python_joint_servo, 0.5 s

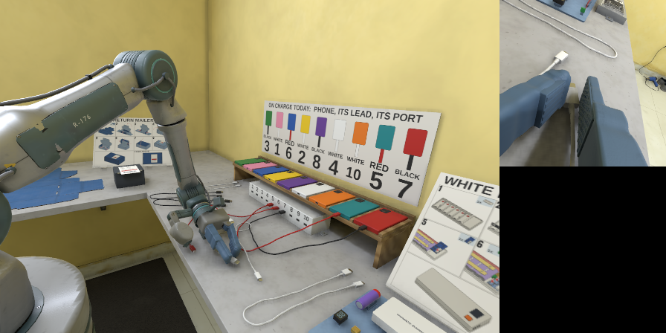R joints -54 57 106 -57 79 -21, 428 202 27, 39 -86 -34, -89 -44 9, 14. Torso joints 143. Base. Camera 357 -332 426, 20 94 -28, 98 -20 4
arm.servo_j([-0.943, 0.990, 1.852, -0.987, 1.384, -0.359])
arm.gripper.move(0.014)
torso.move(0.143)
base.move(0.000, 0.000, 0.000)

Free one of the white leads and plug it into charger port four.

arm.servo_j([-0.956, 0.954, 1.863, -1.010, 1.390, -0.388])
arm.gripper.move(0.007)
